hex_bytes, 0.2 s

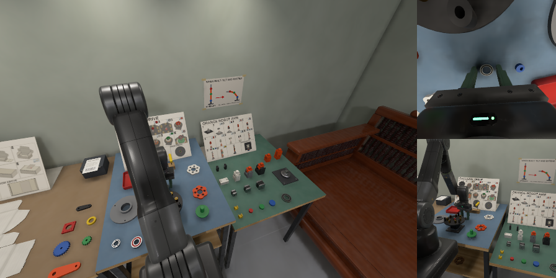R -233 726 566, 0 100 0, -99 0 -17, 44. Base. Camera 740, 0 58 81, 100 0 0

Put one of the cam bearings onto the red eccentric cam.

8038067FD80380881BF72800800800
